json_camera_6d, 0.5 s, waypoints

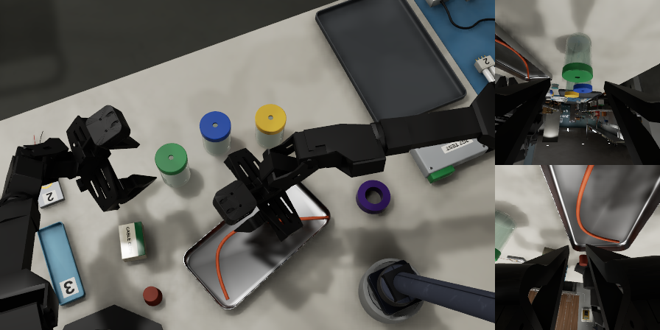R -22 92 911, -50 55 67, 58 79 -21, 20. L -171 -6 917, 63 -4 78, -48 -81 34, 66. Camera 959, 0 -39 -92
{"right": {"position": [-0.022, 0.092, 0.911], "rotation": [0.641, -0.283, 0.713, 0.581, 0.787, -0.210], "gripper": 0.020}, "left": {"position": [-0.171, -0.006, 0.917], "rotation": [-0.617, 0.582, 0.530, -0.477, -0.812, 0.336], "gripper": 0.066}}

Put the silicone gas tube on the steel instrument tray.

{"right": {"position": [0.018, 0.040, 0.864], "rotation": [0.669, -0.302, 0.679, 0.584, 0.779, -0.229], "gripper": 0.019}, "left": {"position": [-0.171, -0.005, 0.917], "rotation": [-0.621, 0.585, 0.521, -0.476, -0.810, 0.342], "gripper": 0.066}}
